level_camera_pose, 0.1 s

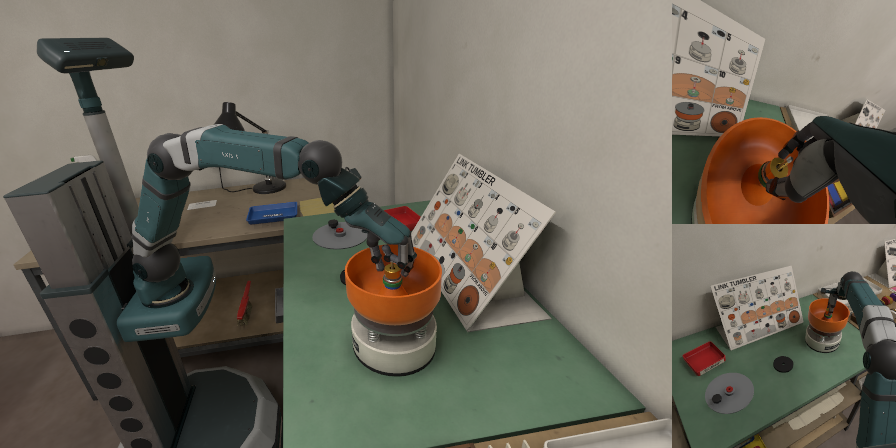R 74 383 580, 7 99 10, 83 0 -56, 19, tips 13 25 125, 17 72 126, 6 44 70. Camera 575, -4 44 90, 100 8 0
R519596395507599510583500444019t500500500i500500500m500500500

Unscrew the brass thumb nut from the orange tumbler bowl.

R519596395507599510583500444007t504510498i498489498
